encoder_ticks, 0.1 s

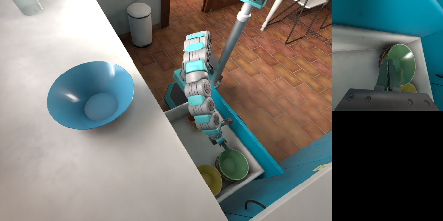R joints -68 10 14 20 21 18 49, 257 616 625, -37 58 -73, 26 82 51, 3. Torso joints 193. Camera 664 649 1418, -26 -41 -87, -88 47 4
1271,2158,2202,2277,2288,2253,2609,3,193

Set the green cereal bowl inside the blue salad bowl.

1266,2157,2208,2277,2281,2252,2609,0,197
